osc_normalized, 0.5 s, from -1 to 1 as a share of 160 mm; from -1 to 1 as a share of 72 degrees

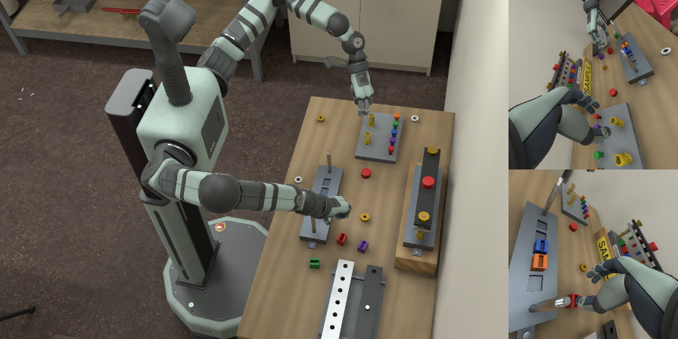R 497 -103 99, 1 1 -100, 70 71 1, 36, tips 13 15 105, 20 64 106, 5 64 105, -9 33 55. L 500 271 164, 0 0 -100, -50 86 0, 35, tips 12 -15 104, 20 -63 105, 5 -63 105, -8 -34 55. Base. Camera 685 -955 1461, -27 56 -78, 95 28 -13

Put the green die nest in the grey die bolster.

[-0.014, -0.316, -0.078, -0.008, 0.003, 0.275, 0.10, 0.000, 0.000, 0.000, 0.000, 0.000, 0.000, 0.000, 0.000, 0.000, 0.000, 0.000, 0.000, 0.001, -0.002, 0.000, 0.000, 0.000, 0.000, 0.11, 0.000, 0.000, 0.000, 0.000, 0.000, 0.000, 0.000, 0.000, 0.000, 0.000, 0.000, 0.000, 0.000, 0.000, 0.000]
